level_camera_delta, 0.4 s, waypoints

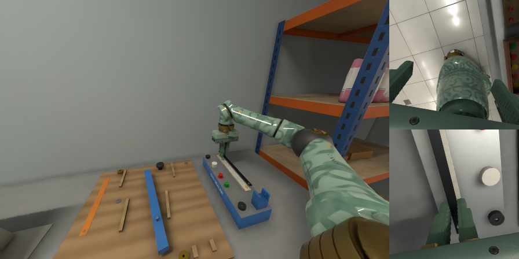R 138 326 540, 0 100 0, -96 0 -27, 11. L -369 361 -223, 6 100 -5, 25 3 97, 110. Base. Head -46 20. Camera 424, 0 35 94, 100 0 0

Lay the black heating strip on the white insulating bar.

R497510508500500500496 B500500500
